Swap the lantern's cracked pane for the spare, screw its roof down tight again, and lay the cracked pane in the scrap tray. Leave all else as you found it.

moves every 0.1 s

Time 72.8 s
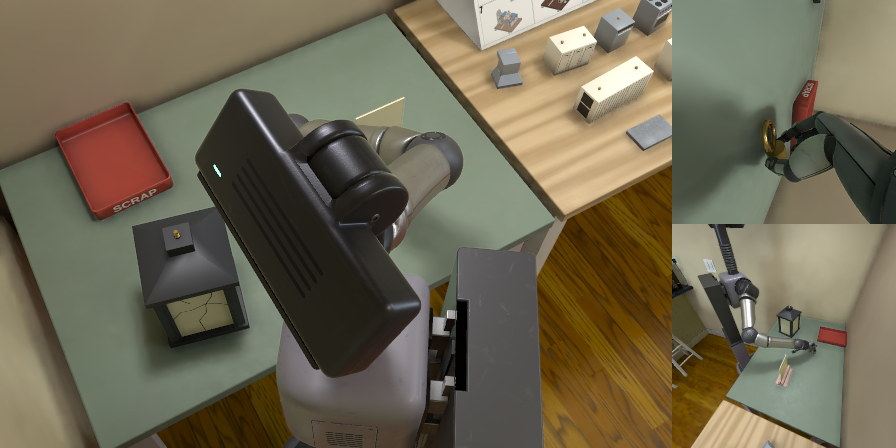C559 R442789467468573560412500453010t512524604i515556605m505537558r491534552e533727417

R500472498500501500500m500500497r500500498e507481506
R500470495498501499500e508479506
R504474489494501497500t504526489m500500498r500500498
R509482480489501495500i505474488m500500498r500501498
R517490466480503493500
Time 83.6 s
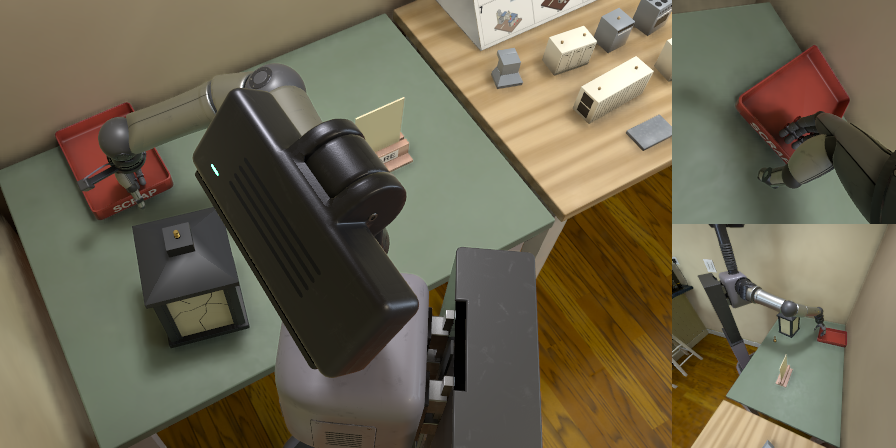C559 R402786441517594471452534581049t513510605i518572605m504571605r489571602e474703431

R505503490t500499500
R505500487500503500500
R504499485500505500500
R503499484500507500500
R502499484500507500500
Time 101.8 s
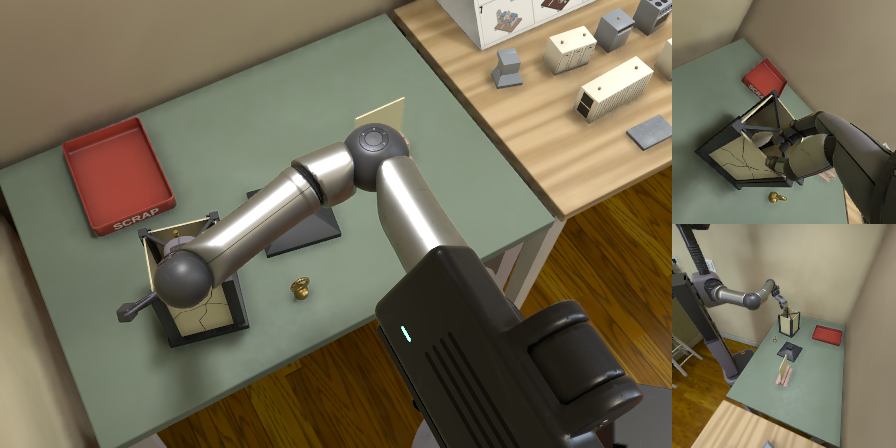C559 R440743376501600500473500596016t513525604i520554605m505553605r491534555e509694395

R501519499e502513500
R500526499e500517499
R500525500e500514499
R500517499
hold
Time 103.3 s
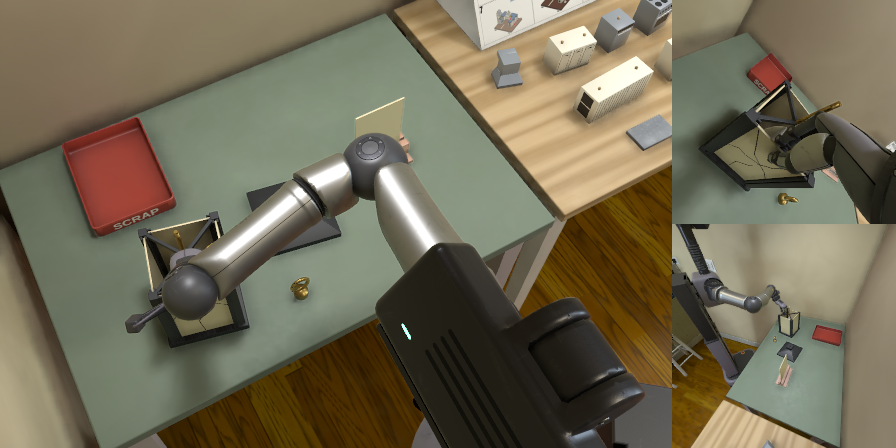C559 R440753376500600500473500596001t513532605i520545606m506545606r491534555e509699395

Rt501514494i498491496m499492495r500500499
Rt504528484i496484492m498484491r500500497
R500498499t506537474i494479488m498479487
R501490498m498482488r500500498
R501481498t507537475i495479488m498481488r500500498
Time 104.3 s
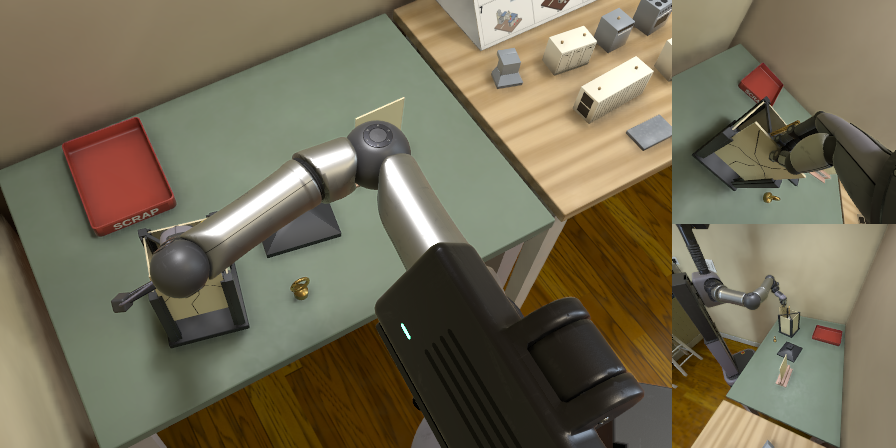C559 R440734376500600500473500596000t513534604i520543605m505543605r491535549e510693395

R501447498e500476499
R501447498500501500500r500501498e499471497
R501448498e500468496
R501448498e501468495
R501448499e502467494
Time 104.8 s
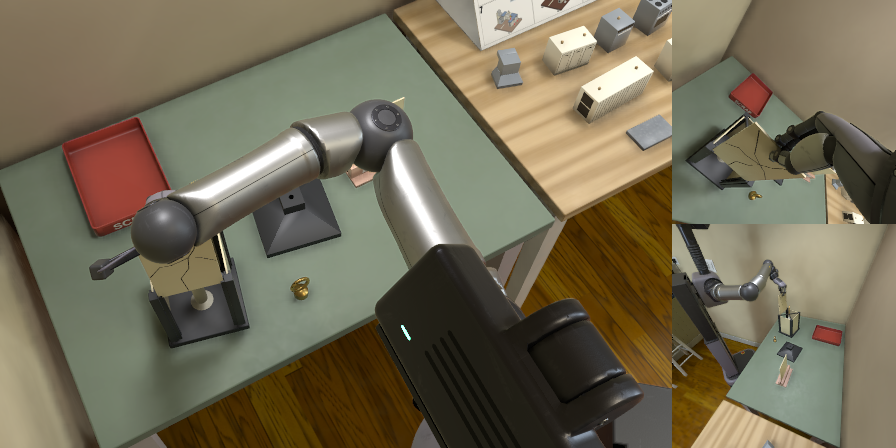C559 R440711376500600500474500597000t513534604i520543605m505543605r491536547e510681394

R501448499e502467492
R500449499e503466491
R500452498e503467489
R501457498e504469489
R501466498e505474490
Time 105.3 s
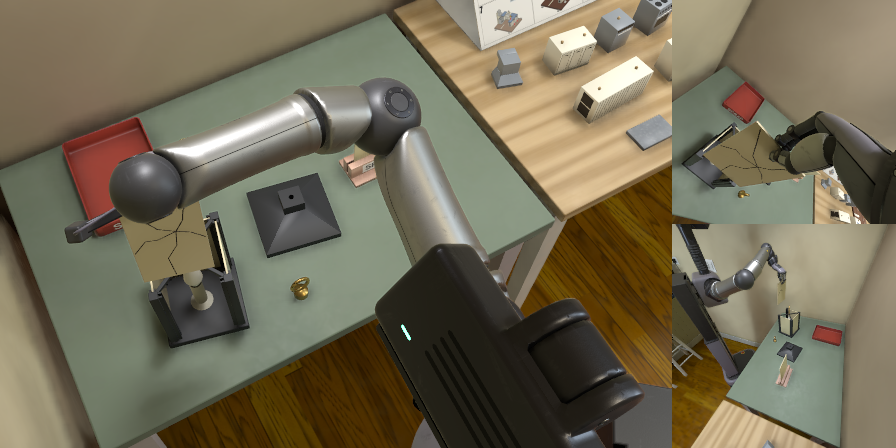C559 R440690376500600500474500597000t513534604i520543605m505543605r491536547e511666390

R501475499e505479492
R500485499
hold
hold
hold
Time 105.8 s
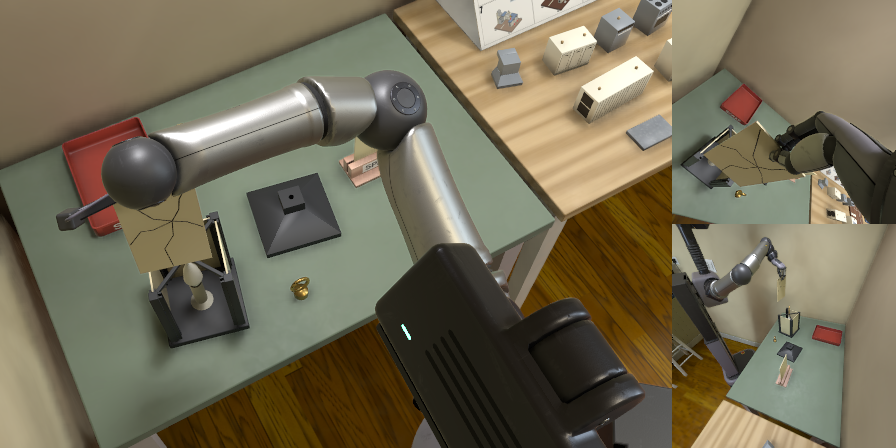C559 R440685376500600500474500597000t513534604i520543605m505543605r491536547e512660387

R501499499 B501499500
B505496500
B514491499
B524484499
B533478498
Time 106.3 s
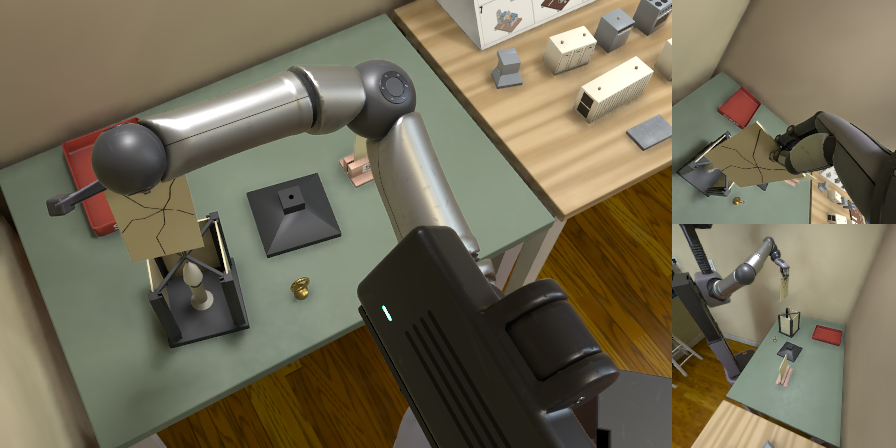C559 R435685381499600500474500597000t513534604i520543605m505543605r491536547e507661392

B541472498
B547468497
B551465497
B553463497
B554463498
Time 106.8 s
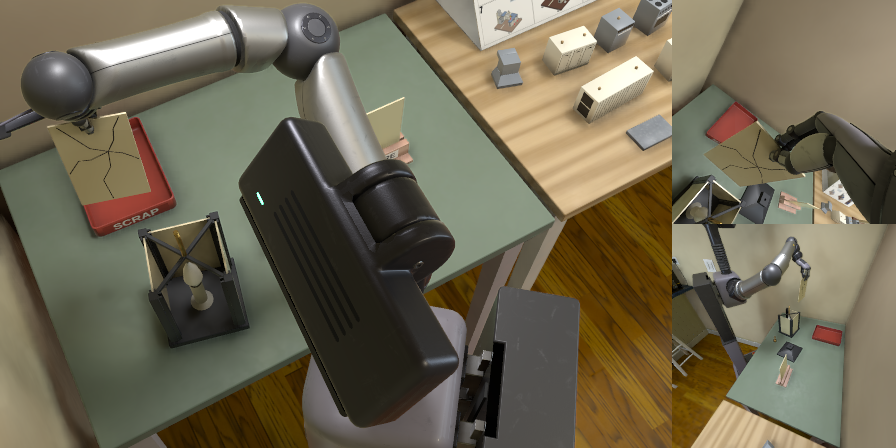C559 R415685404500600500475500597000t513534604i520543605m505543605r491536547e487661415

B553464498
B550466497
B544469497
B538474498
B530480499
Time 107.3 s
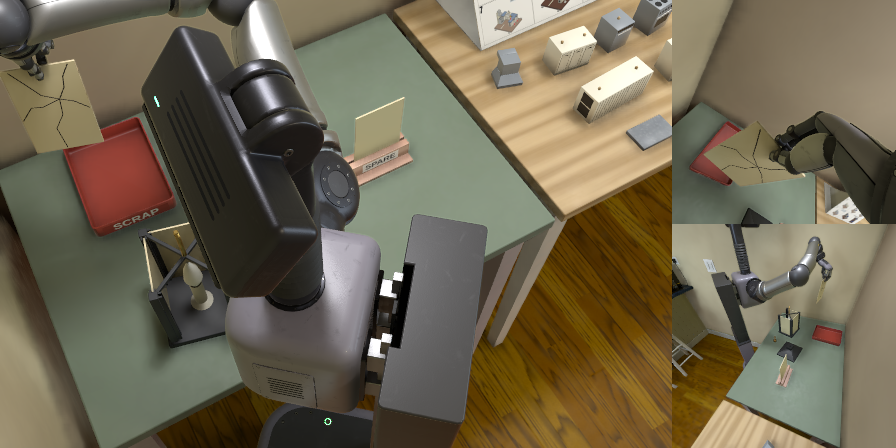C559 R393686429500600500476500597000t513534604i520543605m505543605r491536547e466661437

B521486499
B511492499
hold
hold
hold
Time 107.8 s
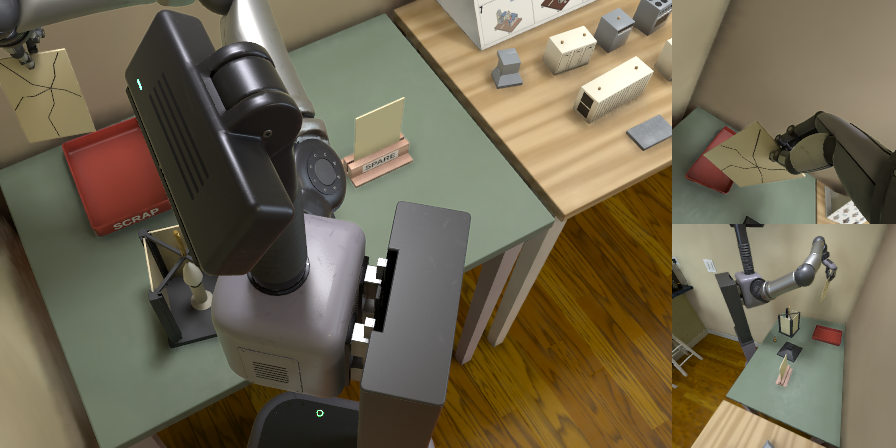C559 R390685432500600500476500597000t513534604i520543605m505543605r491536547e461660442

hold
hold
hold
hold
hold
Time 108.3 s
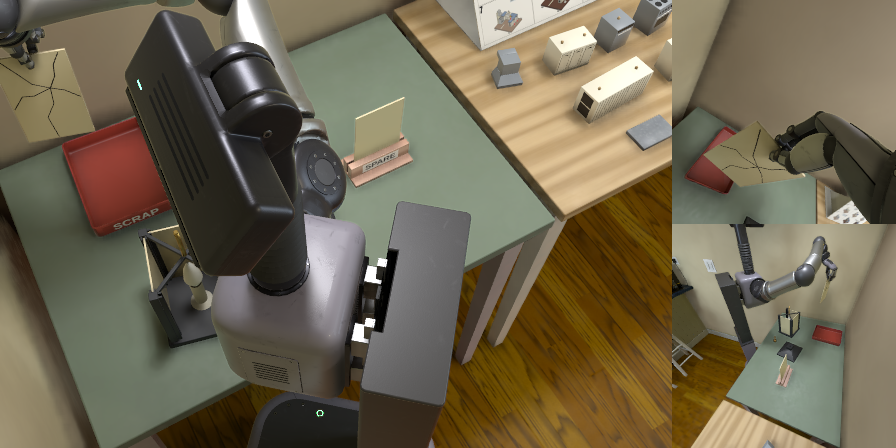C559 R390685432500600500476500597000t513534604i520543605m505543605r491536547e461661442

R500509503498499499500
R500521509495498498500t507537475i493478488r500501500e508504505
R499537516491497496500e512507508
R499547521488496495500e512513511
R498557525485495494500
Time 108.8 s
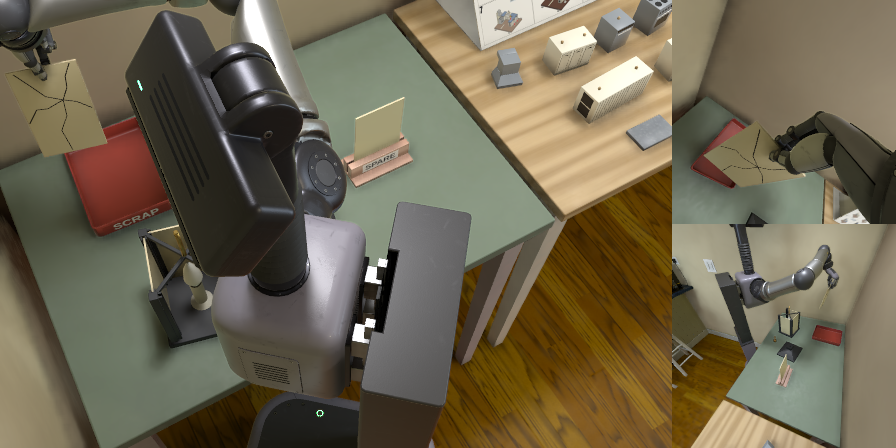C559 R389699438505599489473512595000t513534604i520543606m505543605r491537547e464663445

R498563527484494493500
R498566529484494493500
R498567529484494493500
R498567529484494493500
R498566528484494494500e491526504
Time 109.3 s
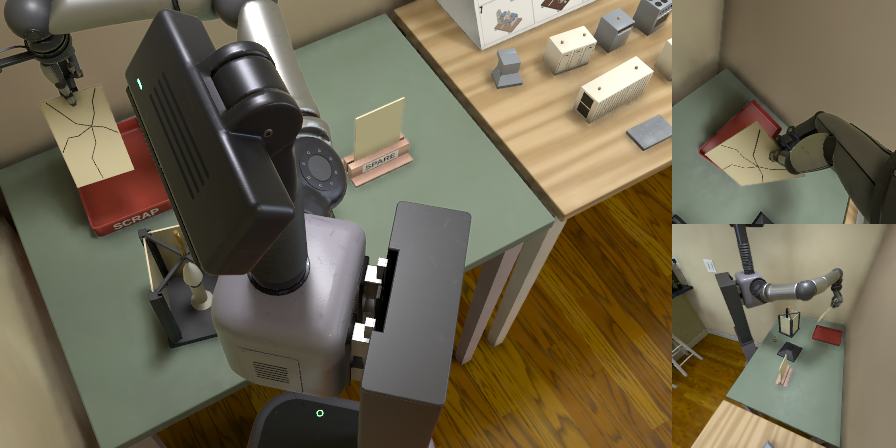C559 R389726449517593467468537587000t513534604i520543606m505543605r491537547e465674450

R498562527485494494500e486524501
R499556524487495495500e483522499
R499542518490496496500e484516497
R499529512493497497500e486514497
R500515506
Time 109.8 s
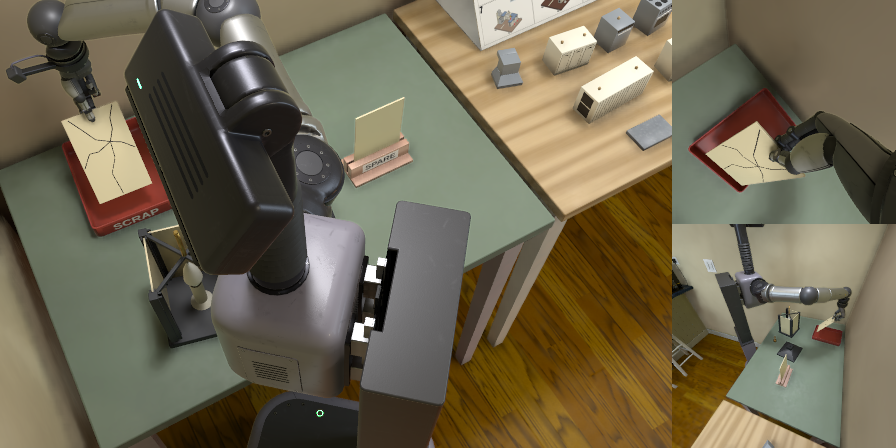C559 R388749459528583452465556575000t513534604i520543606m505543605r491537547e459683449

R500508503
R501503500499500500500
hold
hold
Ri493477487
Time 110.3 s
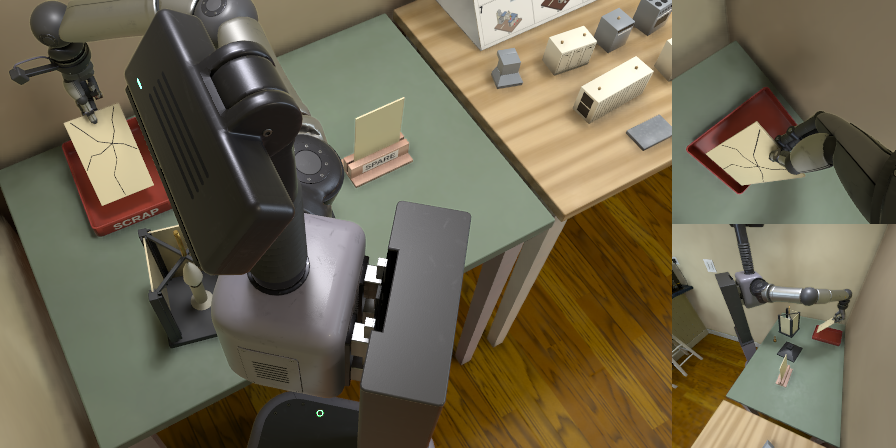C559 R388751460528582450465557575000t513534604i520543606m505543605r491537547e457684449

hold
R500498499
hold
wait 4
R502499498
hold
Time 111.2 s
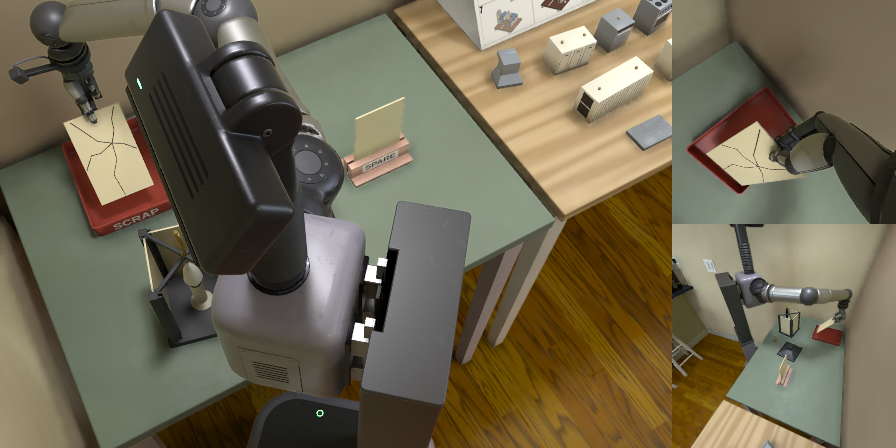C559 R388751460528582451465557575000t513534604i520543606m505543605r491537547e457684449

hold
hold
R501507497499500500500
R501516495498500500500
R502523493497500500500
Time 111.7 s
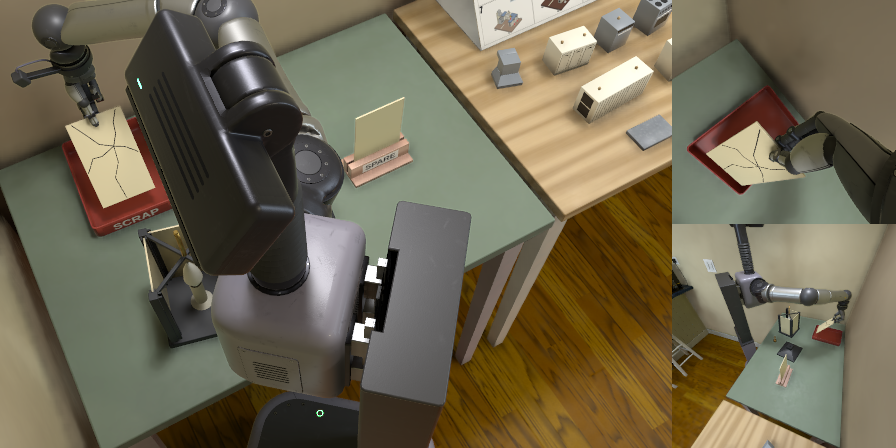C559 R389753459528582450465557574000t513534604i520543606m505543605r491537547e457685449

R502524493
R502522493
R503519494
R503514495
R502509496
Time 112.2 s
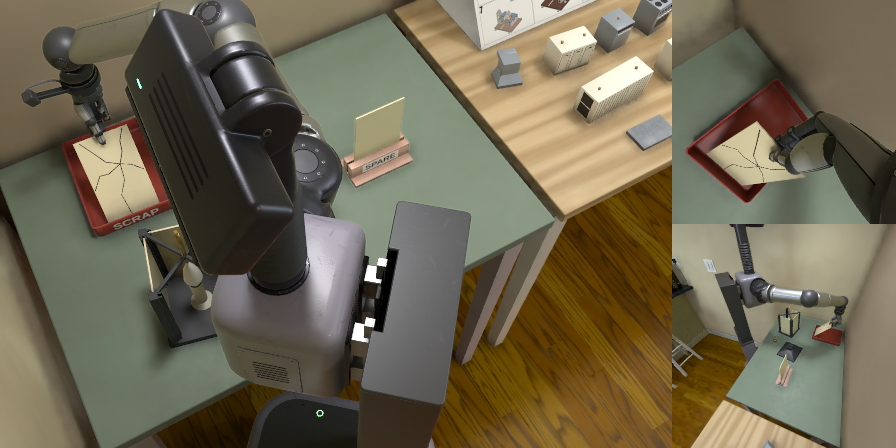C559 R389762457528581448465559573000t513534604i520543606m505543605r491537547e456688449

R501504497
hold
hold
hold
R501499499t504521490i497488494m499490494
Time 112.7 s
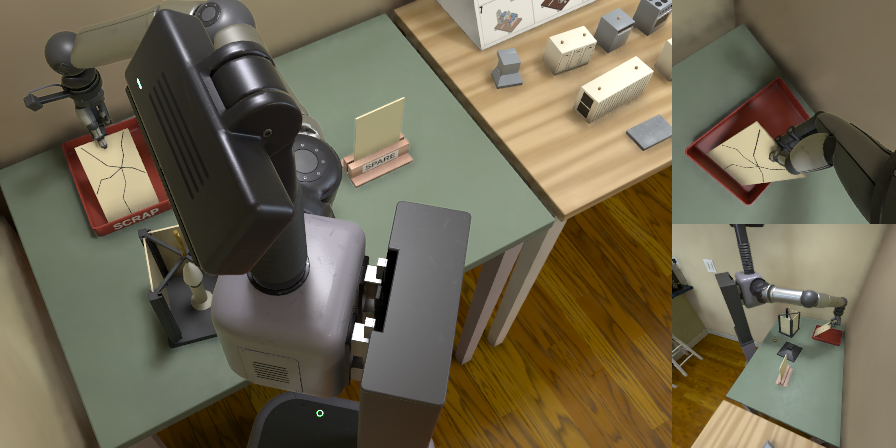C559 R390764456528581448465559573000t513534604i520543606m505543605r491537547e456688449

Rt500499500i500499500m500499500
Rt500499500i499502500m500501500
Rt500499500i497504501m501503500
Rt500498499i499504500m500504499
Rt500493499i499509499m500509499r500499502
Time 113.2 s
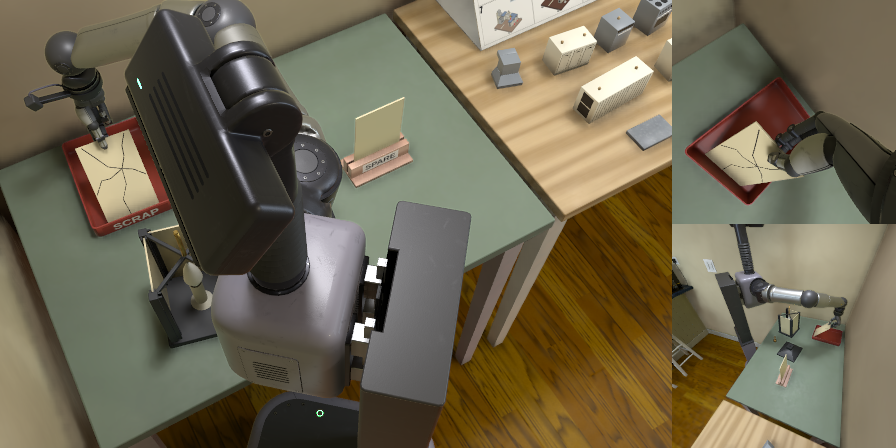C559 R390764456528581448465559573003t513531604i520546606m505546605r491537547e456688449

Rt500489500i500513499m500512500r500499504
Rt500492501i500510500r500499504
Ri500505500r500499504
Rr500499504
Rr500499504
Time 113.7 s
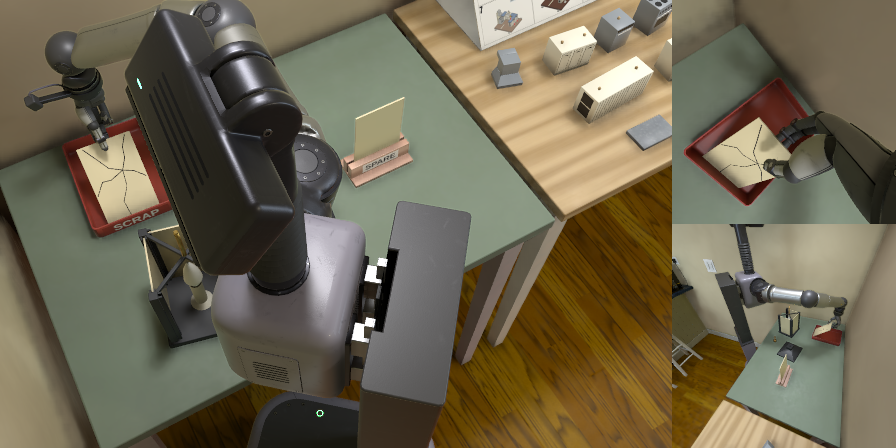C559 R390764456528581448465559573025t513521605i520558606m505559605r492534554e456688449

R501501498499500500500
R500505500498500500500
R498509504
R496513508500501501500
R495516510
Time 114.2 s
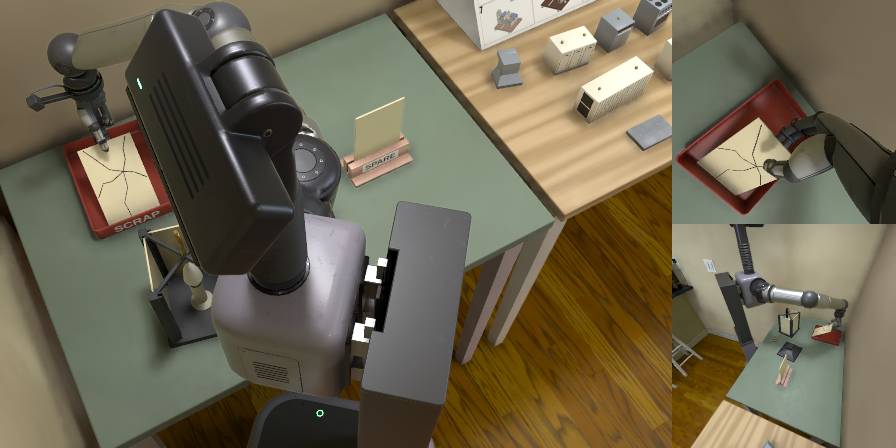C559 R389768458527580447465560572025t513521605i520558605m505559605r492534555e455690448

R495519510502500502500
R495521510502500502500
R495522510504500503500
R496522508505500503500
R497522507507500504500
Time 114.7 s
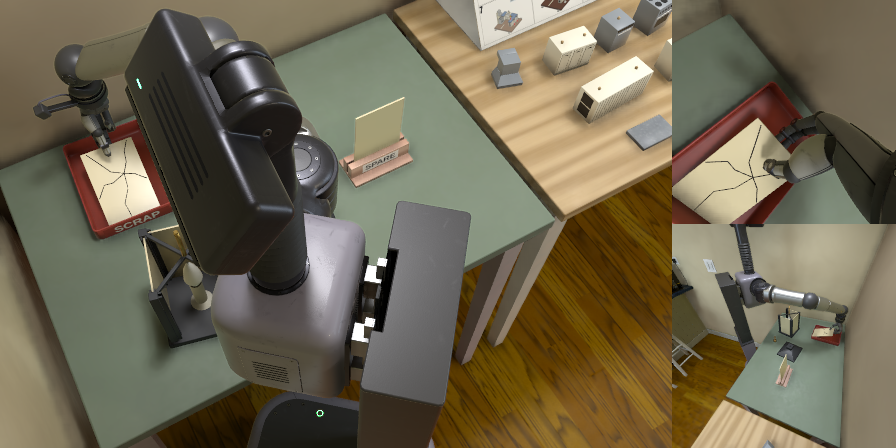C559 R386778463524583451463555575025t513521605i520558605m505559605r492534555e450695446

R498521505508500504500
R499520504508500504500e499511500
R498519503508500504500e500509499
R499517503507500504500
R499513502506500503500
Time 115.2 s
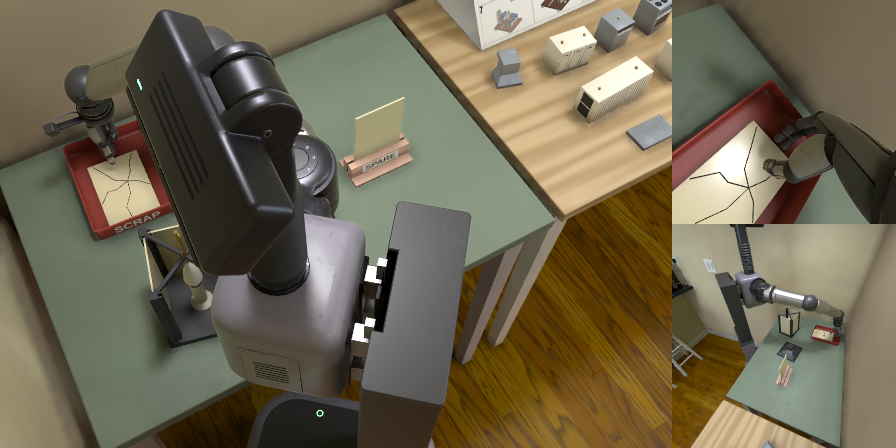C559 R385787465519590460460544581025t513521605i520558605m505559605r492534555e449699445

R499509502507500503500
R498505503508500504500
R498502503510500505500
R499500503512500506500
R500495502510500505500
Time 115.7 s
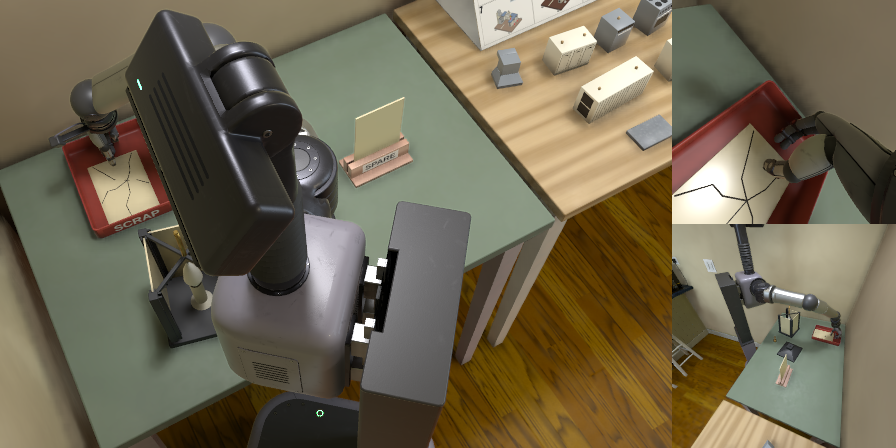C559 R384790467513596474458529586025t513521605i520558605m505558605r492534555e449698445

R500486501
R500477500
R500469499501500500500
R501464499502500501500
R501459498503500502500e517482508
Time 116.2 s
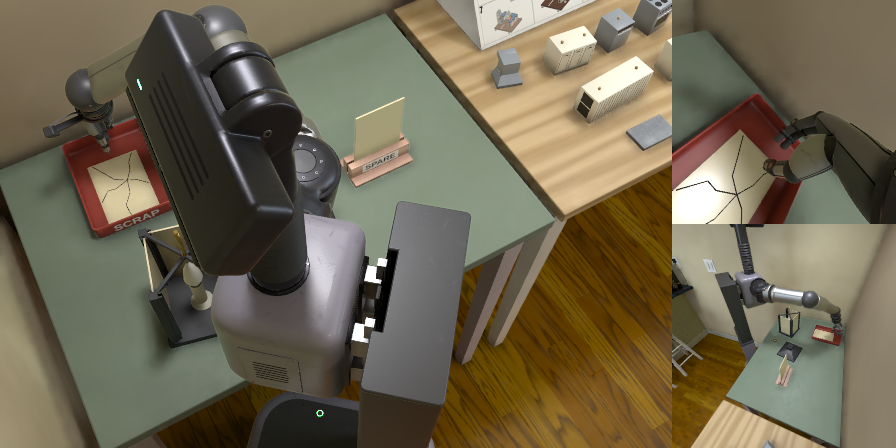C559 R384778468511597478457525587025t513521605i520558605m505558605r492534555e453691447

R501454498506500503500e520481508
R501448498508500504500e523481508
R501444497509500504500e524482507
R501442497510500505500
R501445497510500504500
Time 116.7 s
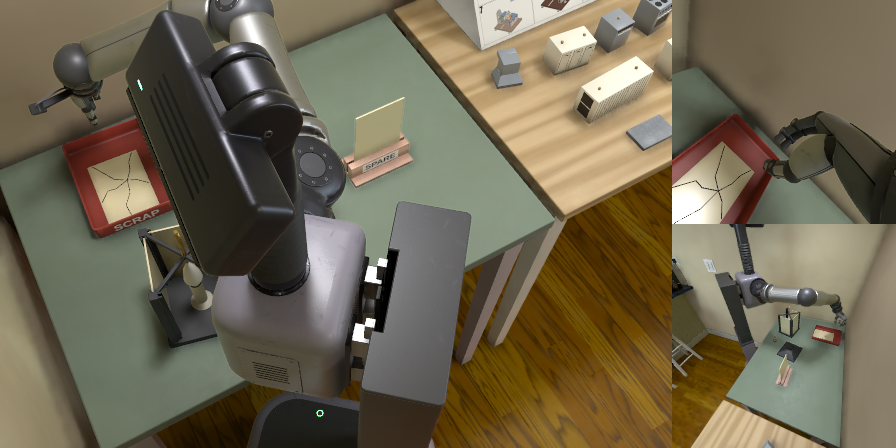C559 R384758468505599489456512589025t513521605i520558605m505558605r492534555e463683451

R501450498509500504500
R501459498507500503500
R501468498506500503500
R500479499
R500489499
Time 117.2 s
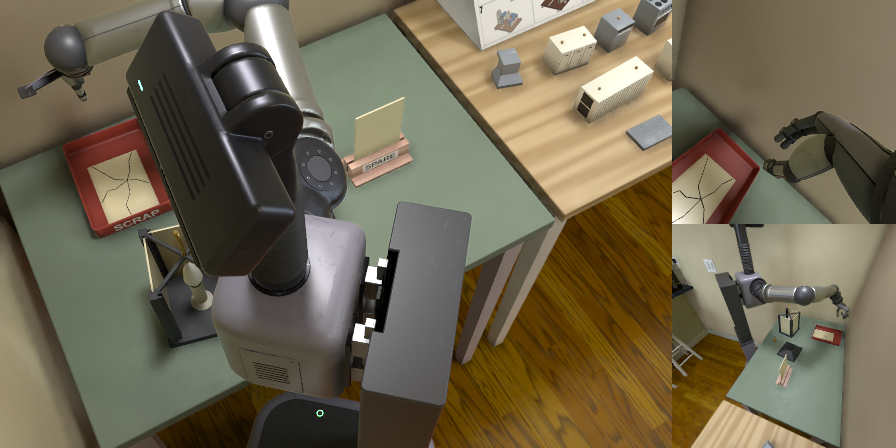C559 R384740468500600500456500590025t513521605i520558605m505558605r492534555e469679451

hold
hold
hold
B498502500
B491506500
B481513501
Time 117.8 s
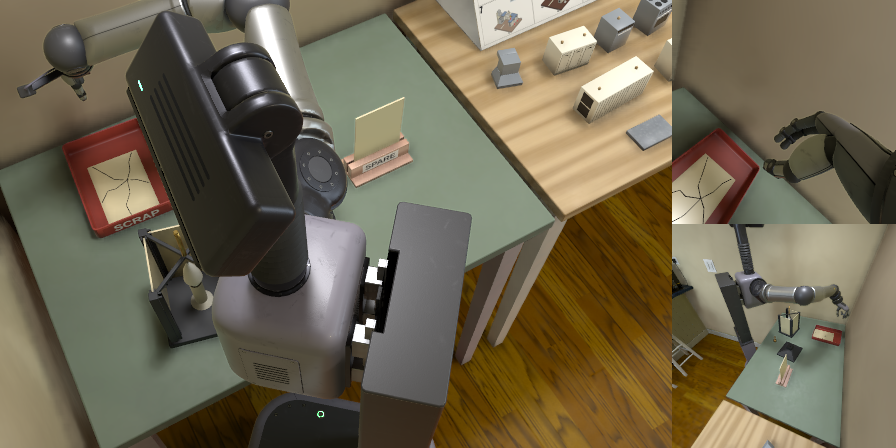C559 R385740467500600500456500590025t513521605i520558605m505558605r492534555e470678450

B472520502
B464526502
R502497496 B457531502
B451534502
B448536502
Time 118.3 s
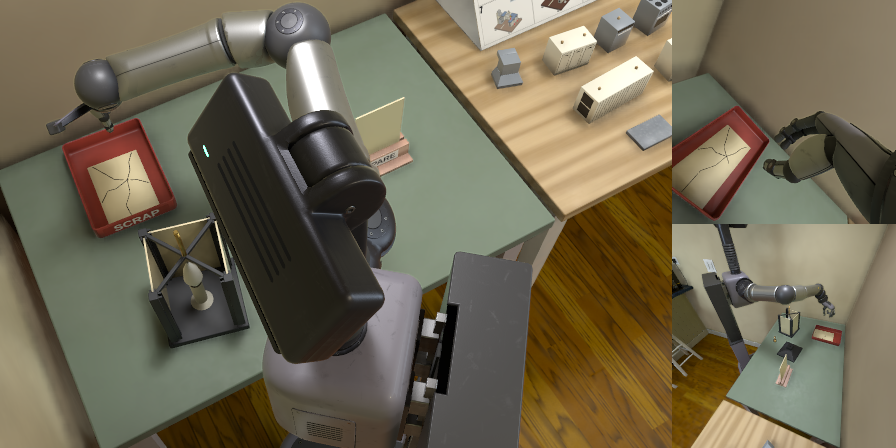C559 R399740450500600500455500589025t513521605i520558605m505558605r492534555e486678432

B447538502
B447538502
B449536502
B453533502
B459529502
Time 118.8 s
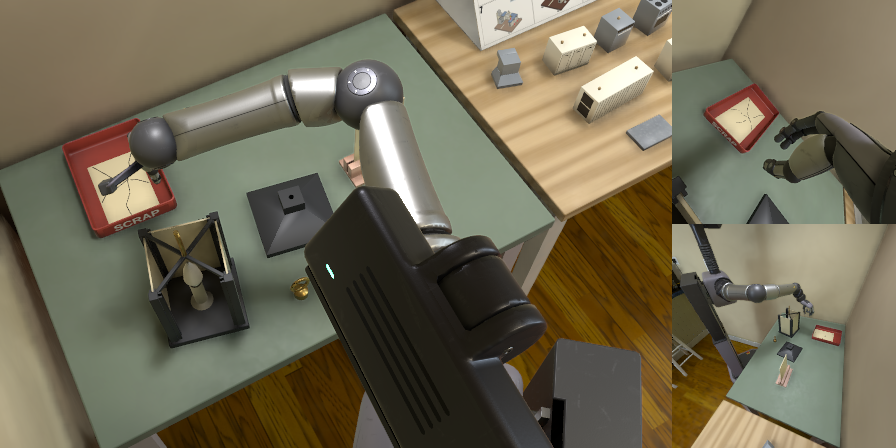C559 R422739423500600500454500589025t513521605i520558605m505558605r492534555e509678407

B465524502
B474519502
B483512501
B493505500
hold
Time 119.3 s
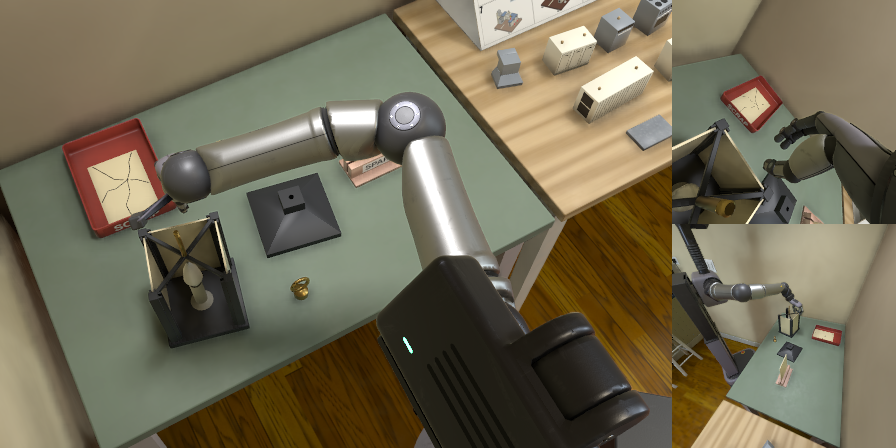C559 R434739409500600500454500589025t513521605i520558605m505558605r492534555e519678395

hold
hold
hold
hold
hold
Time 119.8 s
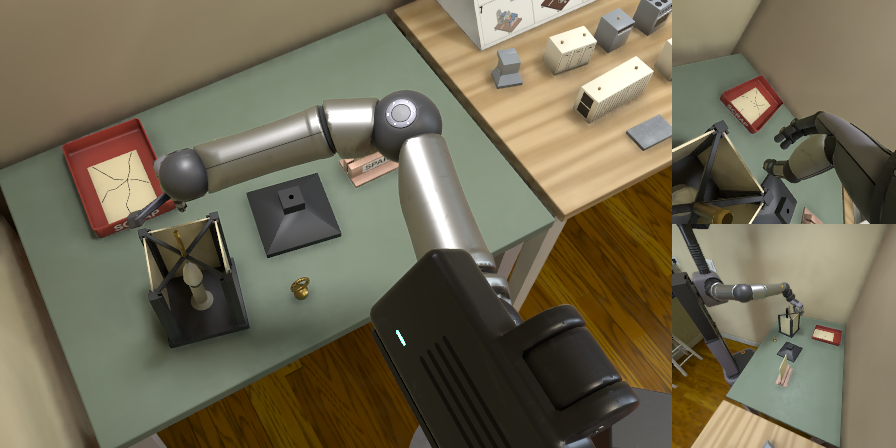C559 R433740410500600500454500589025t513521605i520558605m505558605r492534555e518678396

hold
R510500506502498503500t500503500i500496500m500496500
R522501513505495507500t500509498i500496499m500496499r500500499
R538502522508491512500t500503500i500497500m500497500r500499500
R549503528511488515500t501509498i500495499m500496499r500500499
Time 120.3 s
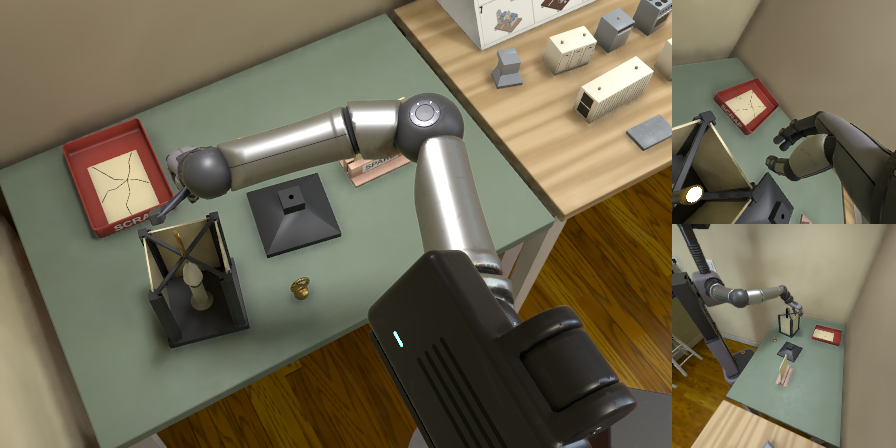C559 R439740415493600505450492586016t513526604i520555605m505555605r492534555e530684398

R557504533512486518500t500498500i500501500m500501500r500500501e596582490
R561505536513485520500i500501500m500501500e595584471
R564505540513487518500t499495501e585567459
R567505542512489515500e571542456
R566504543508493509500e554515464
